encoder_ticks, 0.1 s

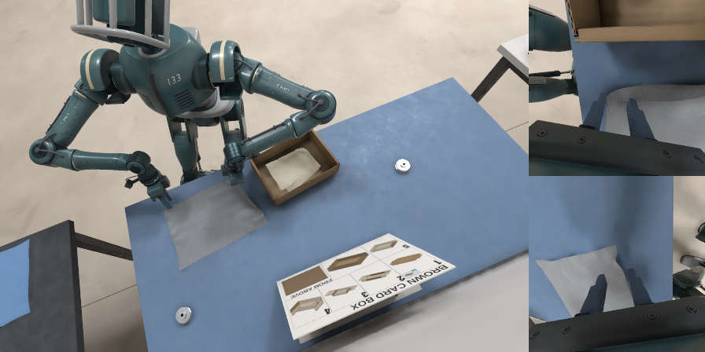R joints 77 34 -99 123 -129 75 160, 396 -57 822, 34 16 -93, -84 -40 -38, 34. L joints 83 66 -105 135 80 -66 -4, 298 190 825, -4 -22 -97, 95 29 -10, 34. Torso joints 347. Base. Camera 724 438 1776, -41 -12 -90, -5 99 -11
2922,2435,926,3446,582,2896,3863,34,2990,2802,859,3579,2954,1299,2000,34,347,0,0,2048

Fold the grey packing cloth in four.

2960,2438,935,3462,636,2909,3824,34,3023,2821,881,3590,3003,1267,1966,34,349,0,0,2048
